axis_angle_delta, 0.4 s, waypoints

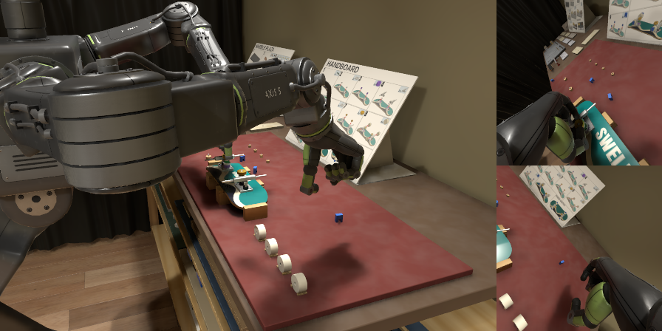R 472 -295 131, 0 0 -100, 94 35 0, 22, tips 17 21 107, 17 72 108, 7 43 74, -10 40 66, -22 39 60. L 401 59 80, 0 0 -100, -12 -99 0, 6, tips 17 -31 106, 18 -62 108, 7 -43 71, -10 -40 63, -21 -39 57. Base. Camera 136 -851 425, 31 88 -36, 94 -34 -1

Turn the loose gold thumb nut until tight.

right position: 0.0 0.0 0.0; gripper: 2.2; thumb: 0.0 0.0 0.0; index: 0.0 0.0 0.0; middle: 0.0 0.0 -0.1; ring: 0.0 0.0 0.0; little: 0.0 0.0 0.0
left position: 0.1 0.1 -0.1; rotation: 0.00 0.00 -1.00 35.0; gripper: 0.0; thumb: 0.0 -0.7 -0.3; index: 0.2 0.8 -0.3; middle: 0.0 0.0 -0.5; ring: 0.0 -0.1 -0.5; little: 0.0 -0.1 -0.4
base: 0.0 0.0 0.0
